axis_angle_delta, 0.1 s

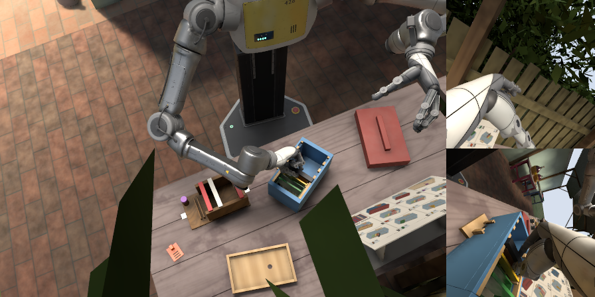R 542 -36 132, 46 42 -78, -63 77 4, 5, tips 16 36 134, 17 65 135, 8 49 68, -11 46 60. L 623 150 594, 42 -85 -30, -91 -40 -13, 104, tips 9 10 133, 25 -112 135, 6 -113 135, -11 -113 131. Base. Camera 1016 -275 1405, -45 0 -90, 22 97 -11

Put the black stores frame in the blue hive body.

right position: 0.0 0.0 0.0; gripper: 0.6; thumb: 0.0 0.0 0.0; index: 0.0 0.0 0.0; middle: 0.0 0.0 0.0; ring: 0.0 0.0 0.0
left position: 0.0 0.0 0.0; rotation: 0.97 0.24 0.01 0.1
base: 0.0 0.0 0.0
